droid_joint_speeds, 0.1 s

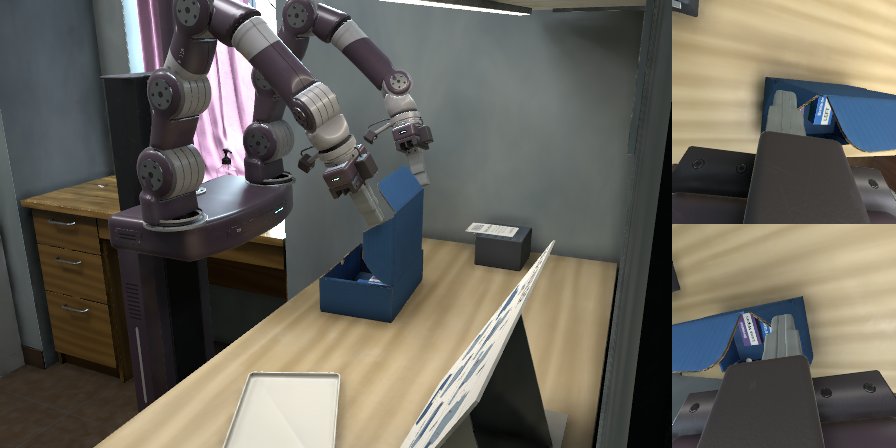R joints 4 15 1 117 36 31 -30, 481 -153 221, 37 27 -89, 1 -96 -29, 0. L joints 2 10 10 113 34 30 -27, 479 142 221, 37 -27 -89, -1 -96 28, 0. Torso joints 679. Base. Camera 870 -1135 535, -41 86 -30, 91 42 -2

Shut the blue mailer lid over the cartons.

[0.14, 0.16, 0.09, -0.13, 0.35, 0.16, -0.55, 1.00, 0.16, 0.13, 0.12, -0.13, 0.40, 0.17, -0.59, 0.99, 0.002, 0.000, 0.000, 0.00]
